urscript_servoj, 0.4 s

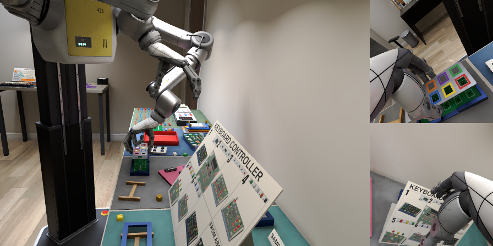R joints 84 58 -82 107 -119 51 -124, 623 -101 354, 5 3 -100, 91 41 6, 104, tips 9 -10 133, 25 112 135, 7 113 135, -11 113 131. L joints 71 33 -108 110 101 -33 -65, 380 16 75, -1 -1 -100, 74 68 -1, 54, tips 13 -15 134, 26 -85 136, 7 -86 135, -11 -46 62. Torso joints 905. Base. Camera 1036 -698 480, -51 81 -28, 84 54 6
servoj([1.4653, 1.0179, -1.4378, 1.8654, -2.0790, 0.8951, -2.1724]) # right
rq_move(0) # right
set_thumb([0.009, -0.010, 0.133]) # right
set_index([0.025, 0.112, 0.135]) # right
set_middle([0.007, 0.113, 0.135]) # right
set_ring([-0.011, 0.113, 0.131]) # right
servoj([1.2387, 0.5698, -1.8865, 1.9133, 1.7592, -0.5787, -1.1334]) # left
rq_move(122) # left
set_thumb([0.013, -0.015, 0.134]) # left
set_index([0.026, -0.085, 0.136]) # left
set_middle([0.007, -0.086, 0.135]) # left
set_ring([-0.011, -0.046, 0.062]) # left
set_torso([0.905])
set_base([0.000, 0.000, 0.0000])

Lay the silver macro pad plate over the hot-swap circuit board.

servoj([1.4642, 1.0187, -1.4377, 1.8637, -2.0781, 0.8923, -2.1746]) # right
servoj([1.2331, 0.5373, -1.8647, 1.8723, 1.7972, -0.6251, -1.1908]) # left
rq_move(159) # left
set_thumb([0.011, -0.023, 0.133]) # left
set_index([0.026, -0.082, 0.135]) # left
set_middle([0.006, -0.082, 0.134]) # left
set_ring([-0.011, -0.045, 0.062]) # left
set_base([0.000, 0.000, -0.0002])
